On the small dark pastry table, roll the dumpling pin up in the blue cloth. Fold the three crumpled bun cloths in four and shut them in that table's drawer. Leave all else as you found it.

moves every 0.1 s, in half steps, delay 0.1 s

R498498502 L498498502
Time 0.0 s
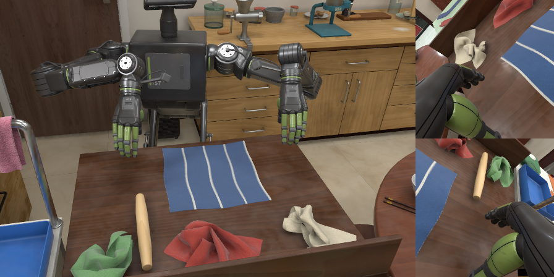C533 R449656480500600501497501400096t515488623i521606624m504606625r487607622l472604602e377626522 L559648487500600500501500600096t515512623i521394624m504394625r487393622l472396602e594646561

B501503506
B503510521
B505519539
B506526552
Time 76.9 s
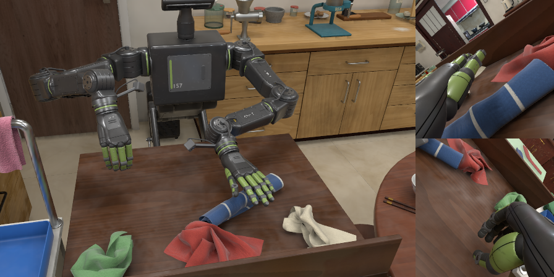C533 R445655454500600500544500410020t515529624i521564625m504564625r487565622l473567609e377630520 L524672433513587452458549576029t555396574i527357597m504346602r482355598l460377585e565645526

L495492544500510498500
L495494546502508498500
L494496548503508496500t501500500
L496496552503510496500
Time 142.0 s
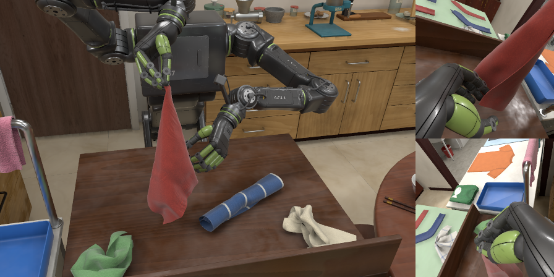C533 R477583428534562429406520473000t515544624i522550626m504549625r487547622l473549610e413552481 L489641442415549483476491597034t515478624i521429625m504429625r487428622l472426609e589632510

L490500500
hold
hold
hold
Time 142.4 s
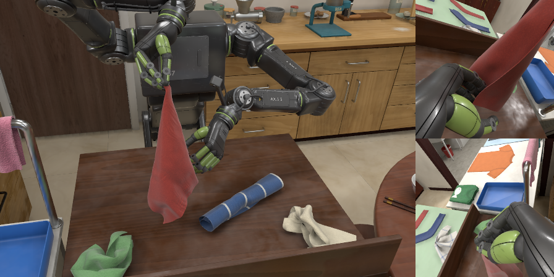C533 R477583428534562429406520473000t515544624i522550626m504549625r487547622l473549610e413552481 L487641442415549483476491597034t515478624i521429625m504429625r487428622l472426609e587633509

L502496502t500496500i500504500m500505500r500506500l500505500
L502496500
L504496501i500505500m500505500r500506500l500505500
L504496501t500497500i500505500m500505500r500506500l500505500
L504494503t500497500i500505500m500505500r500506500l500505500
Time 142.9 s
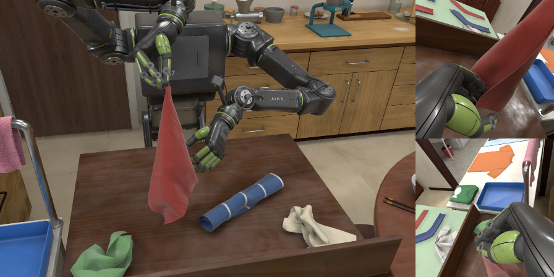C533 R477583428534562429406520473000t515544624i522550626m504549625r487547622l473549610e413552481 L487641442415550483476491597025t515474624i521433625m504434625r487435622l472432609e588632509

L504494503t500497500i500505500m500505500r500506500l501505500
Lt500497500i500505500m500505500r500506500l501505500
L502496500t500496500i500505500m500505500r500506500l500505500
Lt500496500i500505500m500505500r500506499l500505500
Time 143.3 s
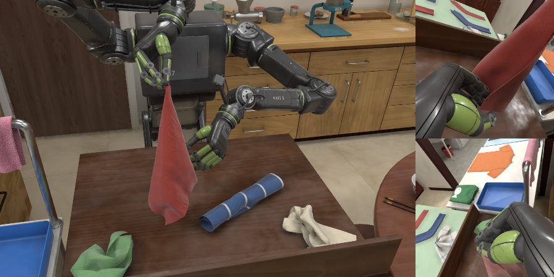C533 R477583428534562429406520473000t515544624i522550626m504549625r487547622l473549610e413552481 L488640442415549483476491597015t515471624i521440625m504441625r487443622l473438609e588632510

Lt500496500i500505500m500505500r500505499l500505500
L500498502t500496500i500505500m500505500l500505500
Lt500496500i500505500m500505500r500502500l500505500
Lt500496500i500505500
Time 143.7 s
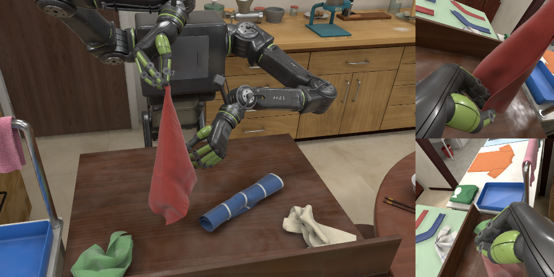C533 R477583428534562429406520473000t515544624i522550626m504549625r487547622l473549610e413552481 L488640442415549483476491597004t515466624i521446626m504447625r487448621l472445609e588632510

Lt500496500i500506499m500505500r500504500l500505500
Lt499496500i500506498r500504500l500504500
Lt500494500m500504500
Lt500496499i500502499m500502499
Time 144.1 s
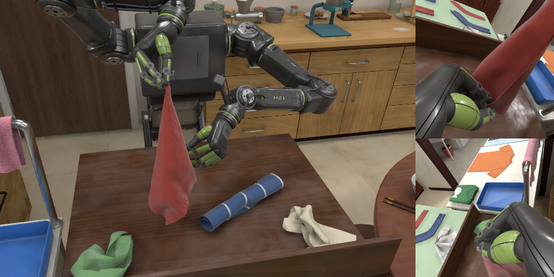C533 R477583428534562429406520473000t515544624i522550626m504549625r487547622l473549610e413552481 L488640442415549483476491597000t515464625i521450626m504451626r487452621l472450609e588632510

Lt500492498i499504499m500503499
Lt501488496i499507498m500504498
Lt501486496i499508497m500504498
hold
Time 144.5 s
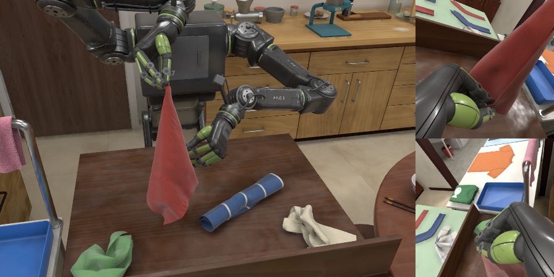C533 R477583428534562429406520473000t515544624i522550626m504549625r487547622l473549610e413552481 L488640442415549483476491597000t515464625i521450626m504453626r487453621l472451609e588632510

hold
hold
hold
hold
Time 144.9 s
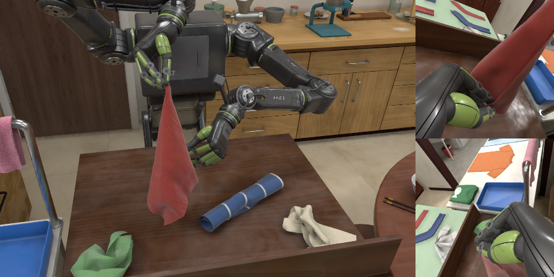C533 R477583428534562429406520473000t515544624i522550626m504549625r487547622l473549610e413552481 L488640442415549483476491597000t516463625i522449626m503453625r487453621l472451609e588632510

hold
hold
hold
hold
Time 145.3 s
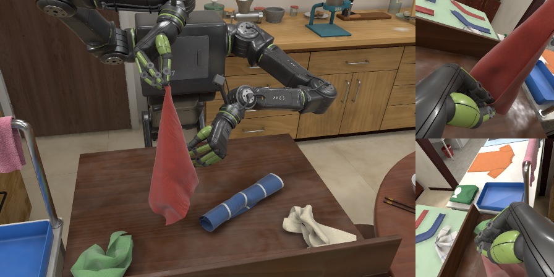C533 R477583428534562429406520473000t515544624i522550626m504549625r487547622l473549610e413552481 L488640442415549483476491597000t516463625i522449626m503453625r487453621l472451609e588632510

hold
hold
hold
hold
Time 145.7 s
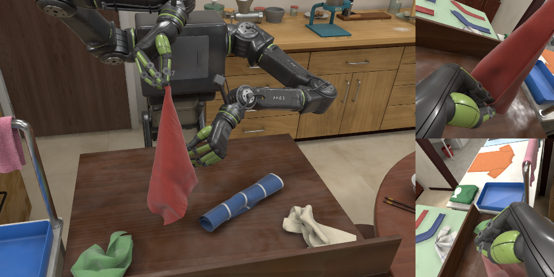C533 R477583428534562429406520473000t515544624i522550626m504549625r487547622l473549610e413552481 L488640442415549483476491597000t516463625i522449626m503453625r487453621l472451609e588632510

hold
hold
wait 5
R498498502500498502500 L502494502500500498500
R494498501499492506500e494488511 L505492503499500496500
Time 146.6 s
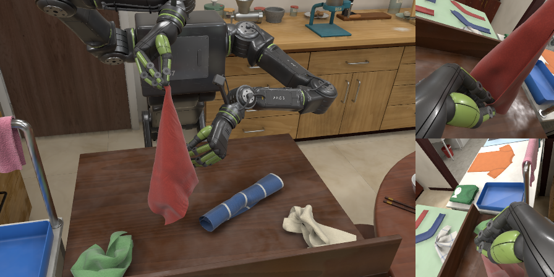C533 R477583428534562429406520473000t515544624i522550626m504549625r487547622l473549610e413552481 L488640442415549483476491597000t516463625i522449626m503453625r487453621l472451609e588632510

R490498500498488510500e488482520 L510488502497502493500
R487498502499484514500e482488517 L512484502498502491500
R485500501498480518500 L514482503496502489500
R484500499498478518500 L514480503496502487500
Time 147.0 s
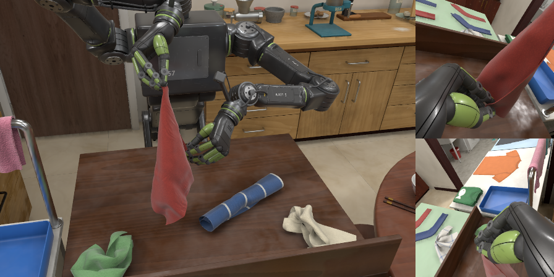C533 R476584428535564431407514465000t515543624i522550626m504549625r487547622l473549610e410550484 L490638442417553483476493597000t516463625i522449626m503453625r487453621l472451609e590629510

R484502497498478518500 L514480501496502487500
R484502499498478518500 L514478501496502489500
R486502499498478518500 L516478501496502489500
R486502499498478520500 L514478501496502487500
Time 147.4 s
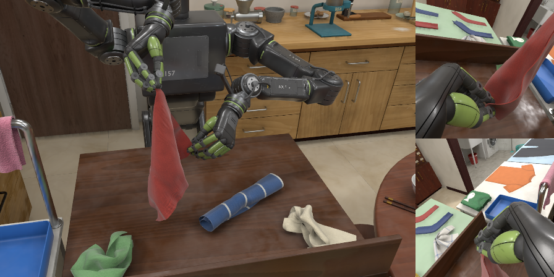C533 R473585427537568437413501450000t514543624i522550626m504549625r487547622l473549610e404551486 L494635442422560483477498597000t516463625i522449626m503453625r487453621l472451609e592623509

R486502499498478520500 L512480500496502487500
R486502499498478518500 L512480500496500487500e505470497
R485504501498478518500e469516500 L512478500496502489500
R484504501498478518500e467520500 L510478500496502489500
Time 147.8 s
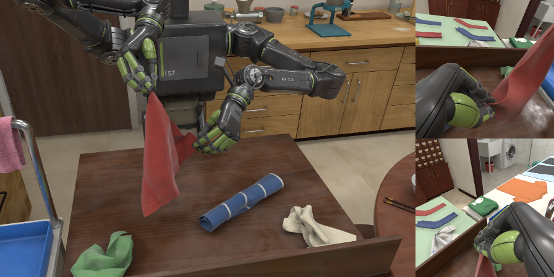C533 R470586427537573442423489437000t514543624i522550626m504549625r487547622l473549610e398552487 L497631442427566482478502598000t516463625i522449626m503453625r487453621l472451609e593618509

R484506499498478518500 L510480500496502487500
R486504499498478518500 L508478500496502487500
R486506499498478518500 L508476500496500489500
R486504499496478518500 L508476500496500489500
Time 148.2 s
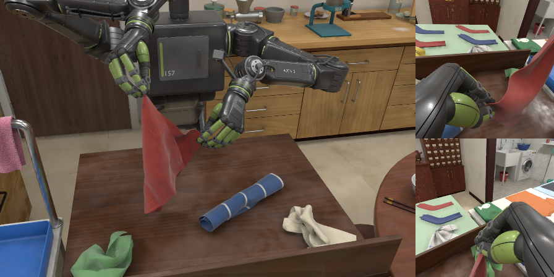C533 R467587426536577448437478425000t514543624i522550626m504550625r487547622l473549610e391556487 L500627441433572481480507598000t516463625i522449626m503453625r487453621l472451609e593613508

R486506499496476518500 L506478499496500487500
R486506499499476516500 L507478497496500487500
R484506499500476512500 L507478497498500487500
R484508499500474510500 L506476499498500487500
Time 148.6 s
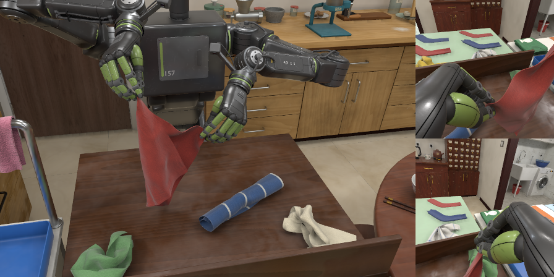C533 R464589426534581452454470416000t514543624i522550626m504550626r487547622l473549610e385559489 L501623441440577479481511597000t516463625i522449626m503453625r487453621l472451609e593608507

R484508499502472509500 L506476499496500489500
R484508499502472509500 L507478497496500489500
R484510499500472508500 L507476497496500487500
R484512499500472508500 L506476499496498487500
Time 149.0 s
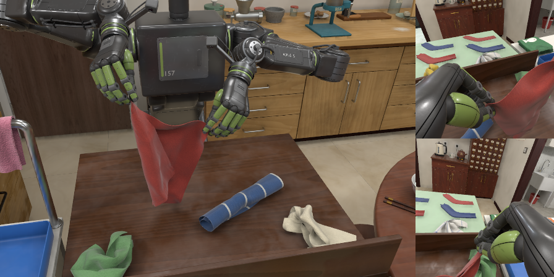C533 R461591425537584461474469409000t514543624i522550626m504550626r487547622l473549610e376566492 L503618440447582478482515597000t516463625i522449626m503454625r487453621l472451609e592604506

R484512499502472509500 L504476499496498487500
R485512501502472511500 L505478497498500487500
R485514501500474510500e479518514 L507478497498500487500
R486514499500474508500 L507476497496500489500
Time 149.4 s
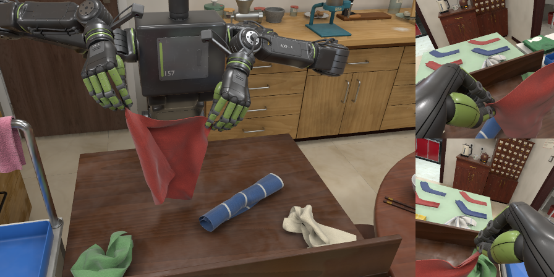C533 R457595425539587470496469405000t514543624i522550626m503550626r487547622l473549610e370572494 L504614439455586476483518597000t516463625i522449626m503454625r487453621l472451609e590599504

R486514499500472508500 L505476497496500489500
R484516499502472509500 L505476497496500487500
R484516499502472511500 L505476497496498487500e491470496
R486516499500474510500 L503476496496498489500
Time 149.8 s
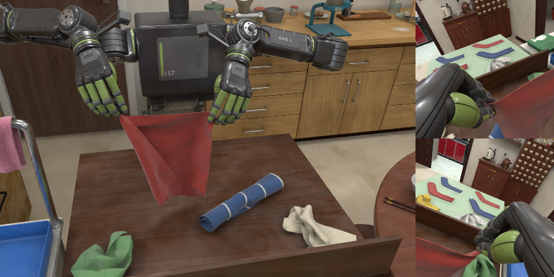C533 R454599425538590478517470406000t514543624i522550626m503550626r487547622l473549610e366576497 L506609438463589474485522596000t516463625i522449626m503454625r487453621l472451609e588595503

R488516500500476508500 L503478496498500489500
R487514502500478508500 L502480498498500489500
R490510500501482506500 L502482498498500491500
R494506501501486504500 L502488498
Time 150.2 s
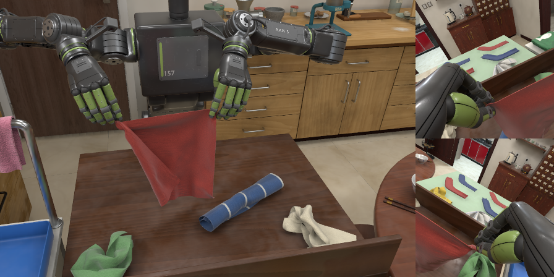C533 R451603425536592486536473411000t514544624i522550626m503550626r487547622l473549610e364580497 L506605436471591472486525596000t516463625i522449626m503454625r487453621l472451609e585589502

L502492500498500498500
R501500504
hold
R502498502
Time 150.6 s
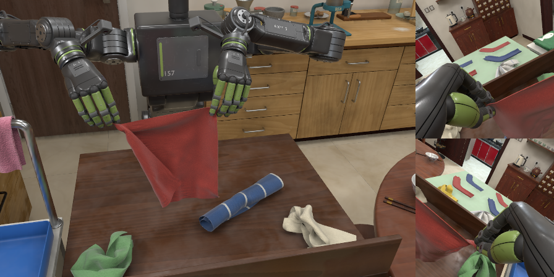C533 R450604425535593489542474413000t514544624i522550626m503550626r487547622l473549610e364581497 L506604436473592471487526596000t516463625i522449626m503454625r487453621l472451609e585588502

hold
hold
R504498503 L504500503
R505498503 L505500503
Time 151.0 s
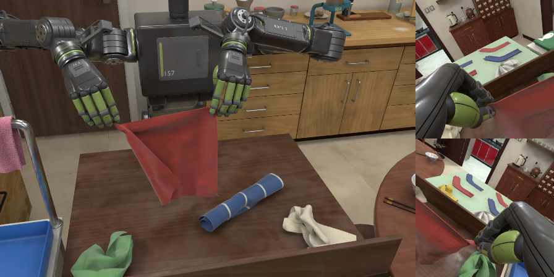C533 R450604425535593489542474413000t514544624i522550626m503550626r487547622l473549610e364581497 L506604436473592471486526596000t516463625i522449626m503454625r487453621l472451609e585588502

hold
hold
hold
hold
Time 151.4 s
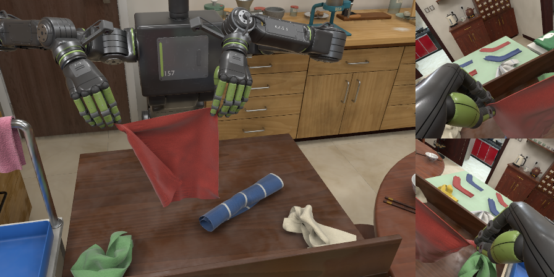C533 R450604425535593489542474413000t514544624i522550626m503550626r487547622l473549610e364581497 L507604436473592471486526596000t516463625i522449626m503454625r487453621l472451609e585588502

hold
hold
hold
hold
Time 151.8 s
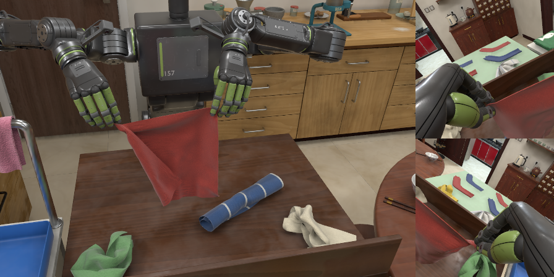C533 R450604425535593489542474413000t514544624i522550626m503550626r487547622l473549610e364581497 L507604436473592471486526596000t516463625i522449626m503454625r487453621l472451609e585588502

hold
hold
hold
R503496507498498498500 L502496502
R504496511497498493500 L499496504
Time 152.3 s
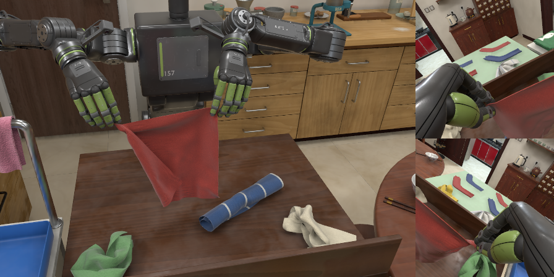C533 R450604425535593489542474413000t514544624i522550626m503550626r487547622l473549610e364581497 L507604436473592471486526596000t516463625i522449626m503454625r487453621l472451609e585588502

R507496516496496487500 L497494504
R508496520496496481500 L497492504
R510494522494494478500 L497492504
R511494525493494476500 L497492504
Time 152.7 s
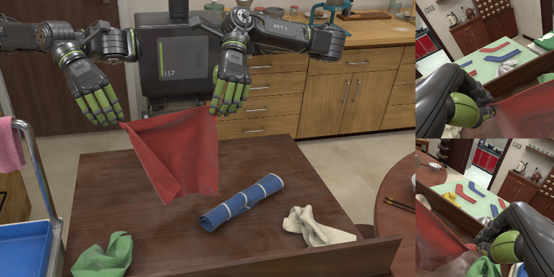C533 R452604427543589487541468415000t514544624i522550626m503550626r487547622l473549610e361584499 L506603436473592471487526596000t516463625i522449626m503454625r487453621l472451609e584588501

R511494525493494476500 L497492504
R511496525493494476500 L497492504
R513496527495494475500 L497492504
R513496527495494475500 L497492504
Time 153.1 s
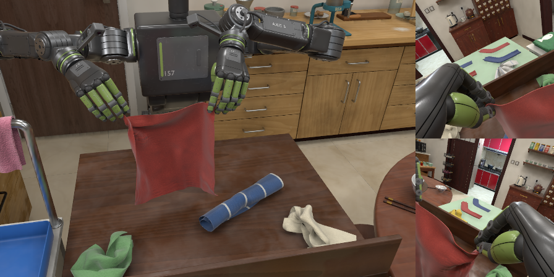C533 R454602432559580485538456419000t514544624i522550626m503550626r487547622l473549610e357590504 L505602436473592471487526596000t516463625i522449626m503454625r487453621l472451609e584587501

R511496525493494476500 L497492504
R511496525493494476500 L497492504
R513496525494494476500 L497492504
R513496525494494476500 L497492504
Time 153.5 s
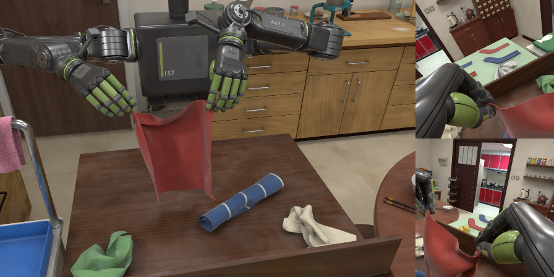C533 R457602437573567484533446423000t514544624i522550626m503550626r487547622l473549610e354595508 L504601436473592471486526596000t516463625i522449626m503454625r487453621l472451609e583586501

R512498523494494476500 L497494504
R510498520494494478500 L497494504
R511496516495496485500 L498494502
R508496512496498489500
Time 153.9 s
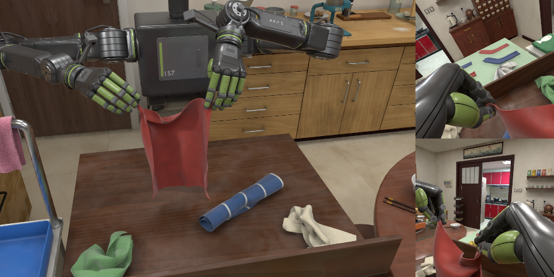C533 R459601441584553485526438426000t514544624i522550626m503550626r487547622l473549610e353599510 L503600437473592471487526596000t516463625i522449626m503454625r487453621l472451609e582586500

R506498509 L502496502
hold
hold
hold
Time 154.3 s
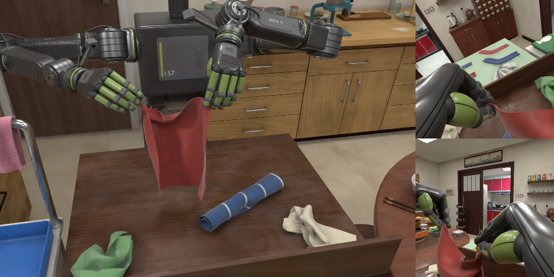C533 R460600442586548485524435428000t514544624i522550626m503550626r487547622l473549610e353599511 L503599436473592471487526596000t516463625i522449626m503454625r487453621l472451609e582585500

hold
hold
R504498503500500500500
hold
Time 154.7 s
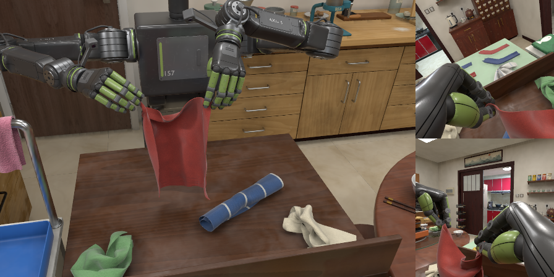C533 R460600442586548485524435428000t514544624i522550626m503550626r487547622l473549610e353599511 L503599436473592471486526596000t516463625i522449626m503454625r487453621l472451609e582585500

hold
hold
hold
hold
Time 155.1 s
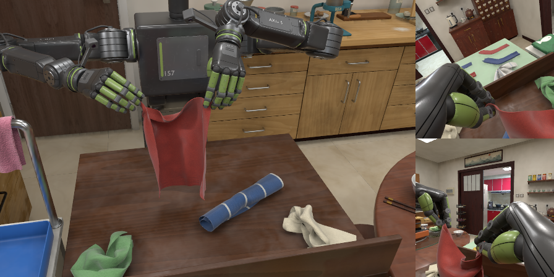C533 R460601442586548485524435428000t514544624i522550626m503550626r487547622l473549610e353599511 L503599436473592471487526596000t516463625i522449626m503454625r487453621l472451609e582585500

hold
hold
hold
hold
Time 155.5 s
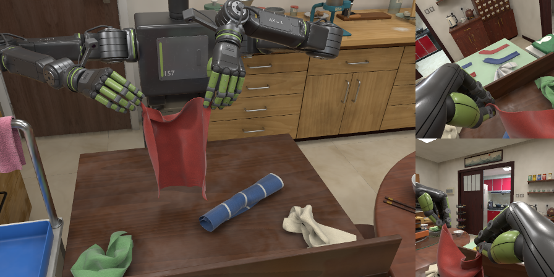C533 R460601442586548485524435428000t514544624i522550626m503550626r487547622l473549610e353599511 L503599436473592471487526596000t516463625i522449626m503454625r487453621l472451609e582585500

hold
hold
hold
hold
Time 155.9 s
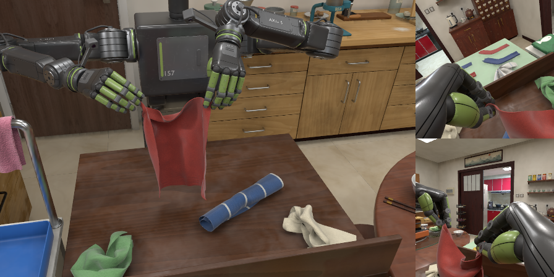C533 R460601442586548485524435428000t514544624i522550626m503550626r487547622l473549610e353599511 L503599436473592471487526596000t516463625i522449626m503454625r487453621l472451609e582585500

hold
hold
hold
hold
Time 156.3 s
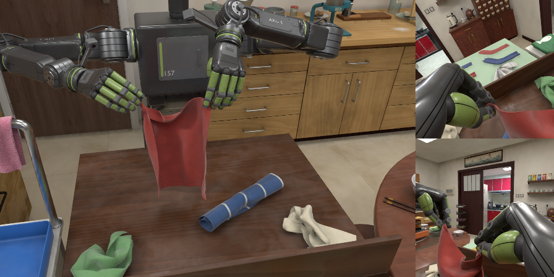C533 R460601442586548485524435428000t514544624i522550626m503550626r487547622l473549610e353599511 L503599436473592471486526596000t516463625i522449626m503454625r487453621l472451609e582585500

hold
R502498502511500486500
R500500500522500472500
R498502498531500465500
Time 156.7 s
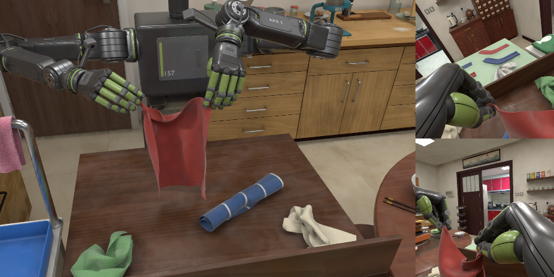C533 R460600442590543487519438424000t514544624i522550626m503550626r487547622l473549610e353599511 L503599437473592471486526596000t516463625i522449626m503454625r487453621l472451609e582585500

R496502497538500463500
R496502497543498460500
R498504498547496458500
R500504498551496459500
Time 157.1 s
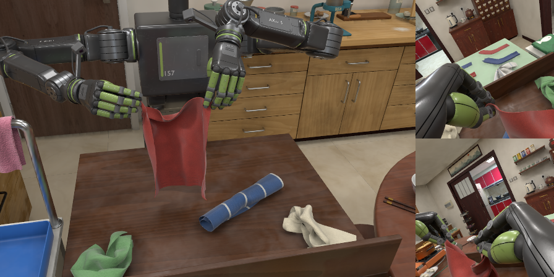C533 R460601441598518497504459409000t514544624i522550626m504550626r487547622l473549610e353601511 L503599436473592471486526596000t516463625i522449626m503454625r487453621l472451609e582585500

R500504498555496460500
R500504500559496459500
R500504500562496457500
R500504500564496456500
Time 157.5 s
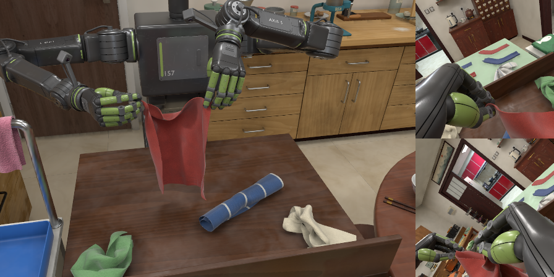C533 R460601441599486501501499400000t514544624i522550626m504550626r487547622l473549610e353602510 L503599436473592471487526596000t516463625i522449626m503454625r487453621l472451609e582585500

R502504500564498456500
R502504502566498456500
R502502502566496456500
R501502504566496454500
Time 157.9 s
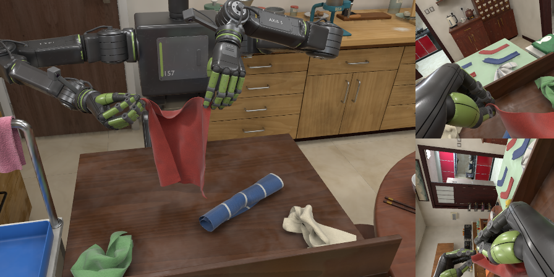C533 R459601440589456488510545411000t514544624i522550626m504550626r487547622l473549610e353603509 L503599436473592471486526596000t516463625i522449626m503454625r487453621l472451609e582585500

R503502505566496454500
R503500505566498456500
R505498505564498456500
R505498505562498455500
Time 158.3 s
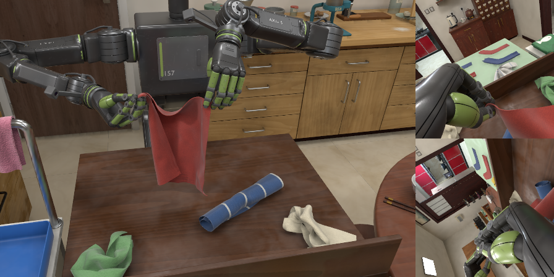C533 R459601439571440464533574442000t514544624i522550626m504550626r487547622l473549610e353603509 L503599436473592471486526596000t516463625i522449626m503454625r487453621l472451609e582585500

R503498505562498457500
R503498505561500459500
R503496505559500459500
R503494505557502460500
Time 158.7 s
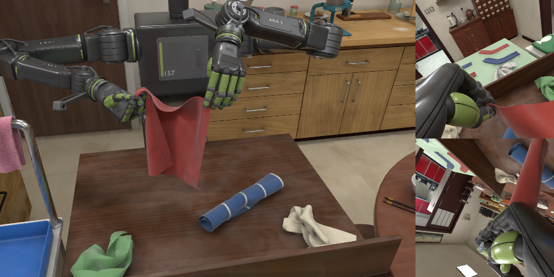C533 R458601439552443436558578478000t514544624i522550626m504550626r487547622l473549610e354602509 L503599436473592471487526596000t516463625i522449626m503454625r487453621l472451609e582585500

R503494505554502462500
R504492503552502463500
R502494502552504463500e502484498
R502492502554504462500
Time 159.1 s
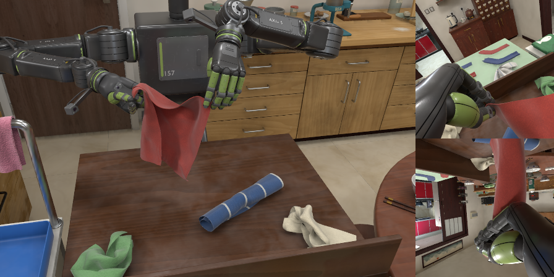C533 R458601438536461416579561505000t514544624i522550626m504550626r487547622l473549610e354601508 L503599436473592471487526596000t516463625i522449626m503454625r487453621l472451609e582585500

R502492502554506462500
R502492502557508460500
R500490500557508460500
R500490500557508458500
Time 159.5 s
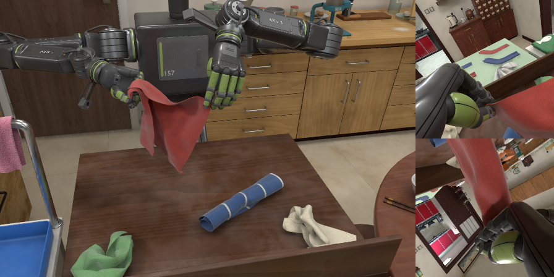C533 R457601438524490404593529521000t514544624i522550626m504550626r487547622l473549610e354598507 L503599436473592471487526596000t516463625i522449626m503454625r487453621l472451609e582585500

R500490500559510459500
R500490500561512459500
R500490498561512459500
R498490498561514459500
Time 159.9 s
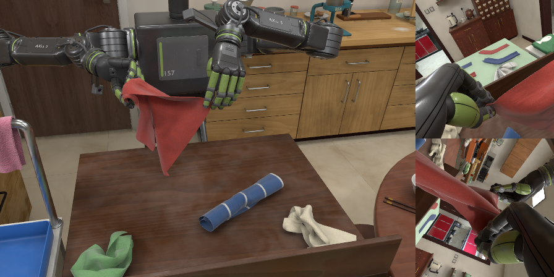C533 R457600437520527406598490518000t514544624i522550626m504550626r487547622l473549610e355596506 L503599436473592471487526596000t516463625i522449626m503454625r487453621l472451609e581585500

R497490495562516457500
R497492495562516457500
R497492495561516459500
R497494495561518461500e503490496
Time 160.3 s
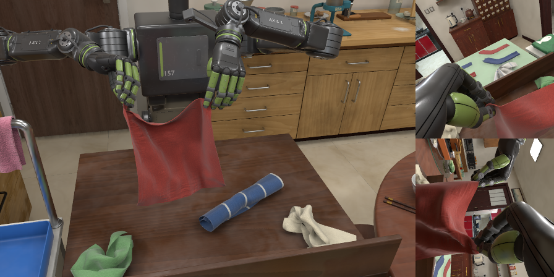C533 R456600437524560424590457494000t514544624i522550626m504550626r487547622l473549610e356595505 L503599436473592471486526596000t516463625i522449626m503454625r487453621l472451609e582585500

R497494495558518463500
R497494495554520464500
R497494495554520466500
R497496495551520469500
